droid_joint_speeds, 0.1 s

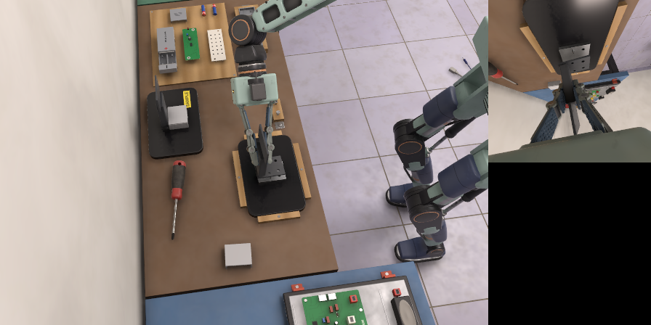R joints -5 67 -5 59 57 73 51, 648 234 903, -11 74 -66, -98 -21 -7, 17. Torso joints 385. Base. Camera 660 812 1809, 3 -52 -85, -100 -2 -2

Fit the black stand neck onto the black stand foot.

[-0.01, 0.08, -0.01, -0.14, -0.03, 0.10, 0.18, 1.00, 0.000, 0.000, 0.000, 0.00]
